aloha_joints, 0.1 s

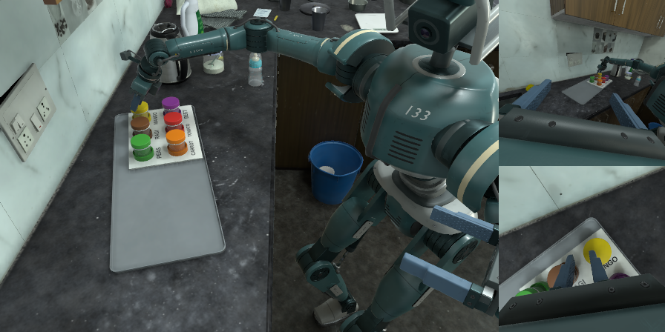R joints 86 67 -87 62 -108 64 36, 566 -610 958, 38 -29 -88, -59 -81 1, 28. L joints 19 49 42 118 -57 86 -30, 346 317 1240, 47 -88 -7, -88 -45 -16, 110. Torso joints 385. Base. Camera 682 511 1652, -31 -68 -67, -91 42 -1
[0.336, 0.846, 0.732, 2.058, -0.994, 1.498, -0.521, 1.00, 1.494, 1.169, -1.524, 1.090, -1.877, 1.121, 0.626, 0.25, 0.385, 0.000, 0.000, 0.000]

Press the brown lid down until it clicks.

[0.335, 0.845, 0.733, 2.059, -0.994, 1.499, -0.522, 1.00, 1.487, 1.163, -1.520, 1.200, -1.900, 1.135, 0.677, 0.25, 0.386, 0.000, 0.000, 0.000]
